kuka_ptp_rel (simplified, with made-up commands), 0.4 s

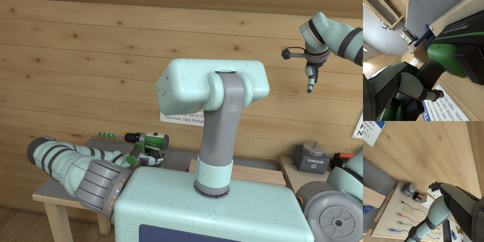R joints 158 73 -119 94 -117 115 -164, 446 -290 574, -8 -20 -98, 93 -36 0, 81, tips 13 -31 89, 18 110 90, 4 110 91. L joints 52 77 -78 102 -115 -28 112, 545 244 170, 98 -19 -10, 20 97 11, 55, tips 30 -8 105, 16 -80 107, 4 -71 104. Torso joints 285. Base. Camera -323 19 776, 89 12 -43, 16 -99 5

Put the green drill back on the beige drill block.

R: PTP_REL {A1 -0.12, A2 -0.06, A3 0.01, A4 -0.13, A5 0.03, A6 -0.08, A7 -0.03}
R: GRIP(80.0)
L: PTP_REL {A1 -5.97, A2 -3.05, A3 3.36, A4 -2.75, A5 4.76, A6 -11.01, A7 2.52}
L: GRIP(79.5)
L: SET_thumb({thumb_x -21.1, thumb_y 19.8, thumb_z -2.2})
L: SET_index({index_x 3.0, index_y -11.1, index_z -3.1})
L: SET_middle({middle_x -0.1, middle_y -14.9, middle_z 0.4})
